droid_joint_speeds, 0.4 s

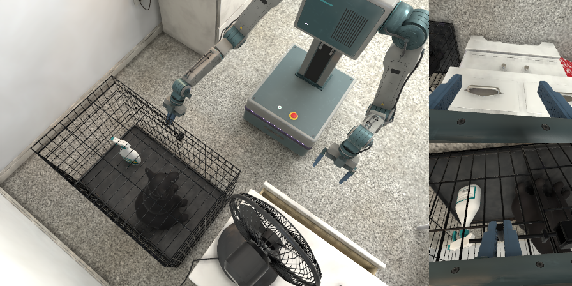R joints 13 21 66 27 -47 -10, 646 -444 328, 57 0 -82, 2 100 1, 9. L joints 5 17 124 17 -101 10, 509 306 567, 44 0 -90, 0 100 0, 110. Torso joints 443. Camera 1099 131 1742, -32 -21 -92, -59 80 3

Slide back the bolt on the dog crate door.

[0.00, 0.00, 0.00, 0.00, 0.00, 0.00, 1.00, 0.00, 0.01, 0.00, 0.00, 0.00, 0.00, 0.00, 0.000]
